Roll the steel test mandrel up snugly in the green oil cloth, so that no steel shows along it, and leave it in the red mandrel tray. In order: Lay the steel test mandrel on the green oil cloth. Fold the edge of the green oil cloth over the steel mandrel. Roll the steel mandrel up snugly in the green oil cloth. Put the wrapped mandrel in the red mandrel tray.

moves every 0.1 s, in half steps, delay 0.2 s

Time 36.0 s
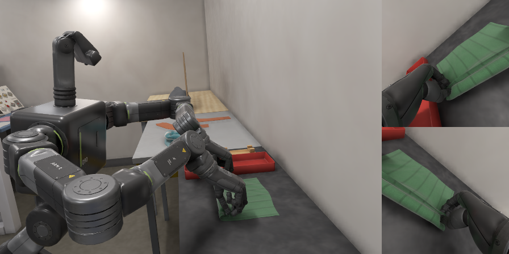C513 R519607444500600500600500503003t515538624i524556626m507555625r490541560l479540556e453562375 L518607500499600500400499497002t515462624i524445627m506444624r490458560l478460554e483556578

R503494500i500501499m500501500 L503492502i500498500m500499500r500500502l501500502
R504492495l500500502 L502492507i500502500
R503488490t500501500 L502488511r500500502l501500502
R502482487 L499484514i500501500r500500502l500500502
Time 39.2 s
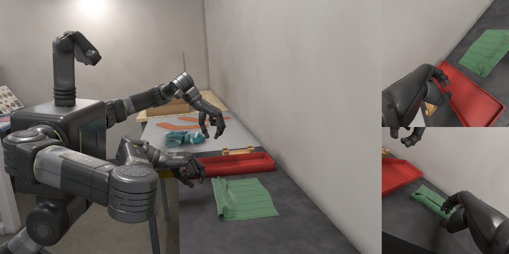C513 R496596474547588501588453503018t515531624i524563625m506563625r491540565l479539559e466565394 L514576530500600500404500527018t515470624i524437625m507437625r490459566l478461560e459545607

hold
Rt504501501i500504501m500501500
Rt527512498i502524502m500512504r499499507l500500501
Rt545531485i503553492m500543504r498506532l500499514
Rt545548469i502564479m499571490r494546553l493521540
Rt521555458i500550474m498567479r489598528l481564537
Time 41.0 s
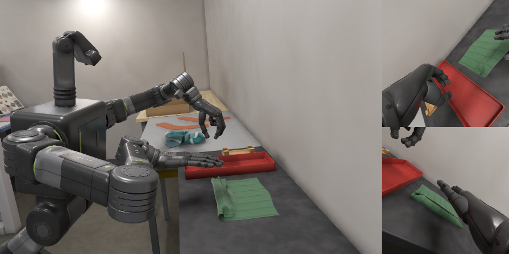C513 R496596474547588501588453503037t580591571i526639601m505647609r483640603l460623585e466565395 L514576530500600500404500527018t515470624i524437625m507437625r490459566l478461560e459545607

Rt512490496i500498502
Rt512489496i500498502
Rt511489496i500498502
Rt509489496
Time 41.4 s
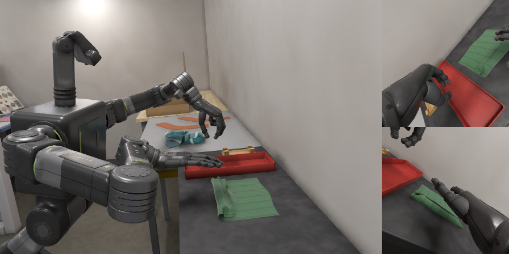C513 R496596474547588501588453503046t594580568i526637604m505645609r483639604l460623585e466565395 L514576530500600500404500527018t515470624i524437625m507437625r490459566l478461560e459545607

Rt509488496
R498502499t509487495
R500520497t508487495
R501542498501498498500t508487494
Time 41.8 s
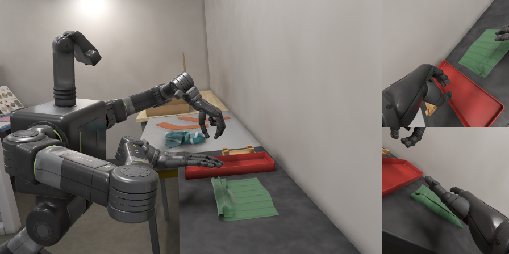C513 R496596474547588501588453503059t606566563i526635605m505645609r483639604l460623585e466565395 L514576530500600500404500527018t515470624i524437625m507437625r490459566l478461560e459545607

R501566498t507486494e491534496
R503580500t506486494e490538497 L497498498
R503574500t505486494e490536500
R503560500t505486493e490532500
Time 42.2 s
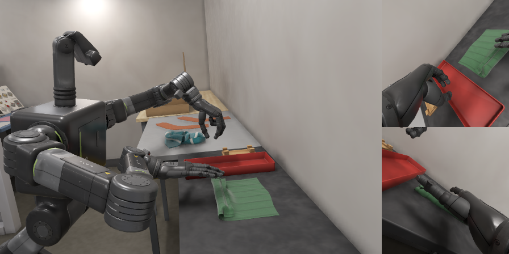C513 R496606474547588502588453503075t616550555i526635605m505645609r483639604l460623585e465570394 L514576530500600500404500527018t515470624i524437625m507437625r490459566l478461560e459545607

R508544499t504486492e493522500
R518534499t503486492e494514498
R530522500t502485493e497504498
R538514498t502485493i499498502e501496498
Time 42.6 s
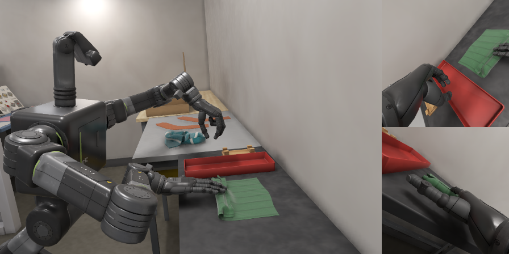C513 R498618474548588502588452503093t621533547i526637604m505645609r483639604l460623585e463576394 L514576530500600500404500527018t515470624i524437625m507437625r490459566l478461560e459545607

R544510500t501486491i499498502e503492500
R546508501t500486493i500498502e504492501
R544508500t499488495e503492502
R544506500t499491496e505494504
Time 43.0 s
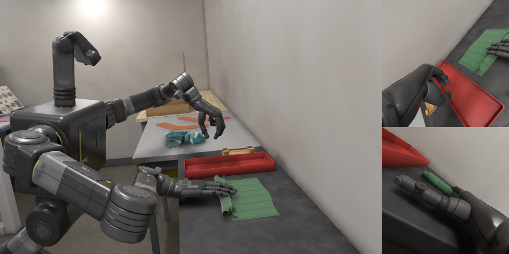C513 R506620474548588502587452503096t624515537i525639602m505645609r483641603l460623585e463576394 L514576530500600500404500527018t515470624i524437625m507437625r490459566l478461560e459545607

R544504500502500501500t499493497i500498502e505494504
R547504500t499496497i500498502e505494506
R547502500t499497499i500498502e507494508
R546502501e506494509
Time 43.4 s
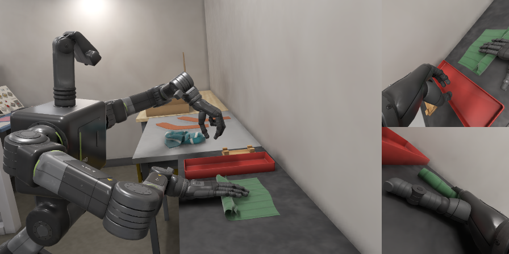C513 R516622474548588502588452503096t622503532i525637603m505645609r483639604l460623585e464575395 L514576530500600500404500527018t515470624i524437625m507437625r490459566l478461560e459545607

R540492502t500500498e506492509
R533484499e505486506
R521472498
R508464499
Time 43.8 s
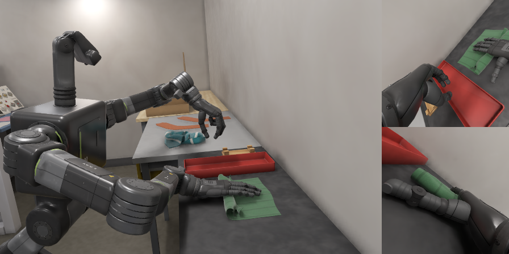C513 R525622475547588502588453503096t622501530i525635605m505645609r483639604l460623585e465573397 L514576530500600500404500527018t515470624i524437625m507437625r490459566l478461560e459545607

R498472499
hold
R497496498
hold
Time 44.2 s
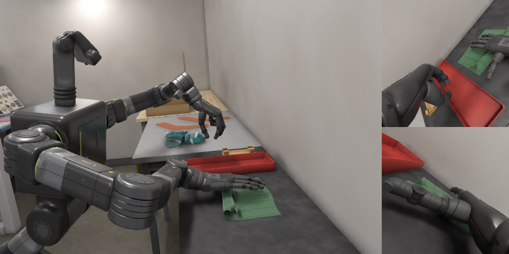C513 R527617475547588502588453503096t622502529i525635605m505645609r483639604l460623585e466570396 L514576530500600500404500527018t515470624i524437625m507437625r490459566l478461560e459545607

hold
R477496498
R452494497500502500500
R425490497e496504492
R411488497500504500500e496506495
R409490496e497510498
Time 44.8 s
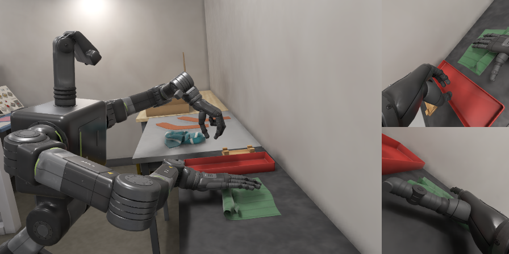C513 R523616475547588502588453503096t622502529i525635605m505645609r483639604l460623585e465571395 L514576530500600500404500527018t515470624i524437625m507437625r490459566l478461560e459545607

R419496495e496514502
R448512497500502500500e496518505 L498498499
R477528498e496520505
R508530499
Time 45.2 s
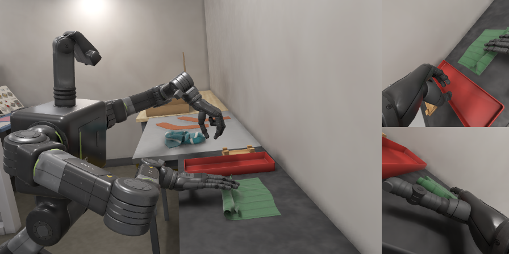C513 R506615474548588501588452501096t622502529i525635605m505645609r483639604l460623585e465572395 L513576530500600500404500527018t515470624i524437625m507437625r490459566l478461560e459545607

R528520498499500502500i500500501
R540514499i500498502
R544510500i500498502
R547510500i500500501e505492504
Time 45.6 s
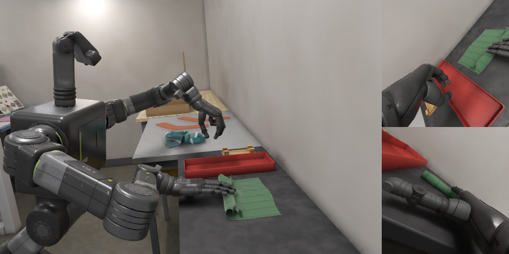C513 R506619474548588501588452500096t622502529i525639602m505645609r483640603l460623585e464575395 L514576530500600500404500527018t515470624i524437625m507437625r490459566l478461560e459545607

R548514498i501501499e506490505
R548512498e505492506
R546508499e505494506
R546508499i501499501e506494509
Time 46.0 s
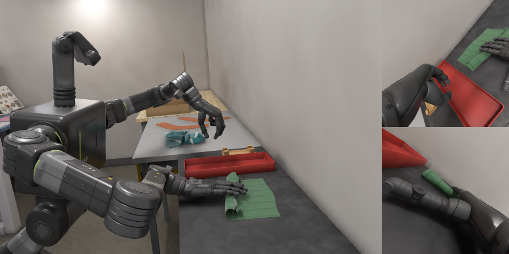C513 R515621474548587501587452500096t622502529i525642599m505645609r483639604l460623585e465574396 L514576530500600500404500527018t515470624i524437625m507437625r490459566l478461560e459545607

R543508499i501499501e506496509
R540500499e506492509
R532488501i501500500
R520474500
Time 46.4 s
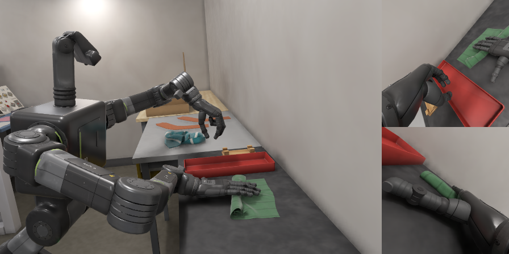C513 R524621474548588501588452500096t622502529i526643597m505645609r483639604l460623585e466573397 L514576530500600500404500527018t515470624i524437625m507437625r490459566l478461560e459545607

R508464499
R498472499
hold
hold
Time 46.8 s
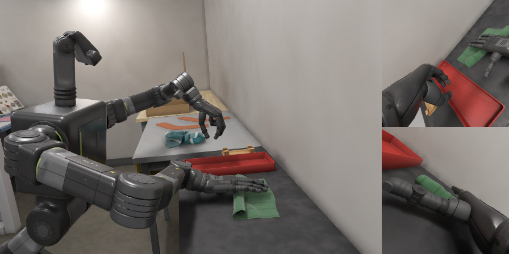C513 R529618474547588501588453501096t622502529i526642599m505645609r483639604l460623585e467570398 L514576530500600500404500527018t515470624i524437625m507437625r490459566l478461560e459545607

hold
R478494499500504500500
R453492500500508500500e502502504
R426488503500512500500e503508510
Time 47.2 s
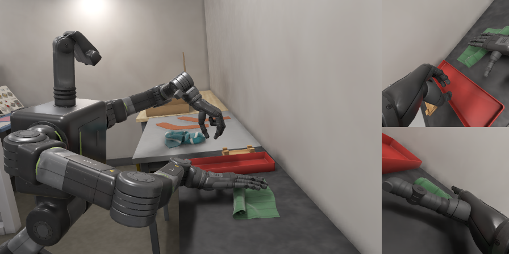C513 R529616474547588501588453501096t622502529i526643598m505645609r483639604l460623585e467570397 L514576530500600500404500527018t515470624i524437625m507437625r490459566l478461560e459545607

R417490502500514500500e504514515
R432504502500512500500e503520517
R457520501500508500500
R491526499
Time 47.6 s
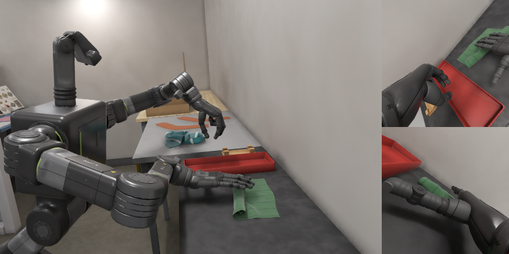C513 R517614475547588498588453494096t622502529i526643598m505645609r483639604l460623585e467571399 L514576530500600500404500527018t515470624i524437625m507437625r490459566l478461560e459545607

R518524496500502500500
R535520493
R542512493r500498502
R545510493e503492502
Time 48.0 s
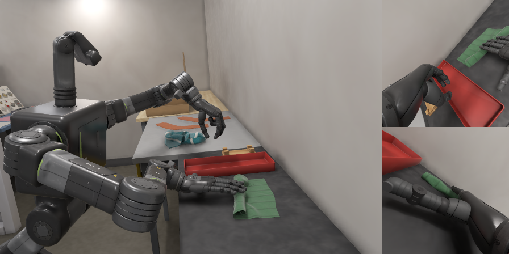C513 R514619475548588496587452491096t622502529i526643598m505645609r483641602l460623585e467575401 L514576530500600500404500527018t515470624i524437625m507437625r490459566l478461560e459545607

R546508494
R546508494
R546510494
R546510491
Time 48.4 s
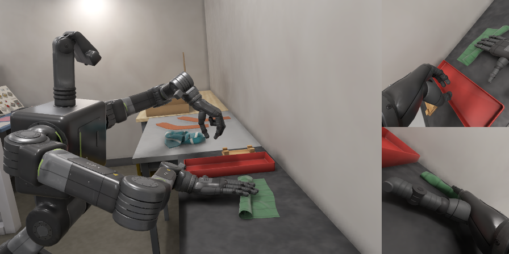C513 R523620474548587495587452491096t622502529i526644597m505645609r483642601l460623584e467574401 L514576530500600500404500527018t515470624i524437625m507437625r490459566l478461560e459545607

R545512493e504494508
R545512493
R545510493
R541502495
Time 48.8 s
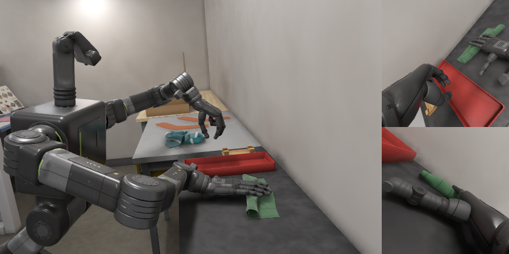C513 R533621473548588495587452490096t622502529i526645596m505645609r483640603l460623585e468573402 L514576530500600500404500527018t515470624i524437625m507437625r490459566l478461560e459545607

R536492494
R522476497
R510464497e506476499
R498470499
